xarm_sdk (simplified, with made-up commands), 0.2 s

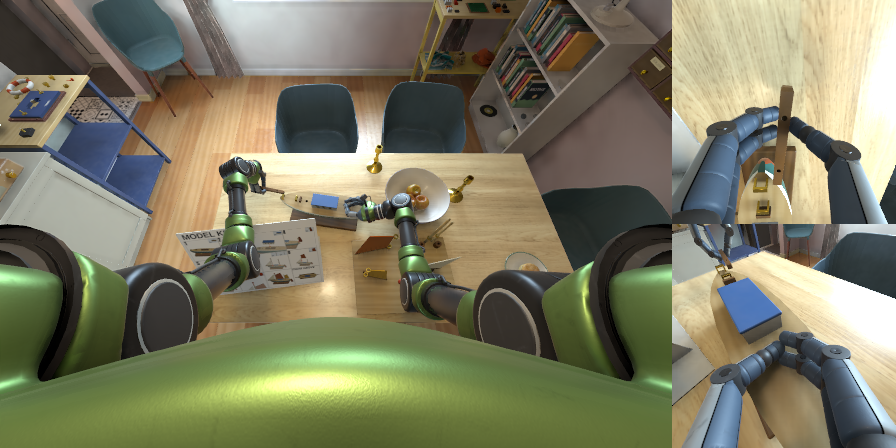R 557 -49 893, 56 67 -49, 77 -64 0, 0, tips 0 -8 144, 12 4 146, -12 0 142. L 646 328 887, 4 -1 -100, 97 -22 4, 6, tips 0 11 145, 12 -12 146, -12 -12 146. Base. Head 0 66. Camera 91 3 1732, 41 0 -91, 0 -100 0
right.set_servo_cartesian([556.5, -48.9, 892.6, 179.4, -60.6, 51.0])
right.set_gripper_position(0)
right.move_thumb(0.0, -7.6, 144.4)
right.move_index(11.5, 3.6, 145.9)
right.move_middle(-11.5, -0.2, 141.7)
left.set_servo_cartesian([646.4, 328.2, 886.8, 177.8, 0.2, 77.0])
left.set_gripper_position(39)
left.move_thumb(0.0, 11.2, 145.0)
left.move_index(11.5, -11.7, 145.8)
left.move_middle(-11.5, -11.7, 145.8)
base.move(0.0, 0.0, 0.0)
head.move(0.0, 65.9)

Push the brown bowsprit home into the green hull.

right.set_servo_cartesian([553.7, -52.0, 883.4, 180.2, -59.7, 50.2])
right.move_thumb(0.0, -6.6, 143.8)
right.move_index(11.5, 3.7, 145.7)
right.move_middle(-11.5, 7.4, 145.6)
left.set_servo_cartesian([643.4, 328.6, 885.6, 177.8, 0.3, 77.3])
left.set_gripper_position(0)
left.move_thumb(0.0, -19.4, 126.3)
left.move_index(11.5, 12.7, 133.5)
left.move_middle(-11.5, 14.0, 132.3)
base.move(-0.1, -0.1, 0.0)
